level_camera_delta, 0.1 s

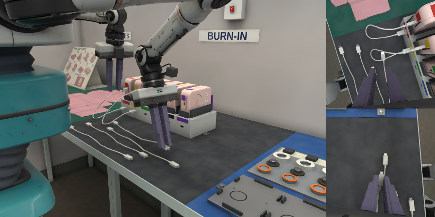R 3 303 684, 17 95 -25, -83 1 -56, 12. L -187 190 949, -10 98 14, 83 1 56, 23. Base. Camera 349, 0 28 96, 100 0 0

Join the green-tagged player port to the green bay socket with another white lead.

R524500464499500500488 L527531473500500500500 B500500500
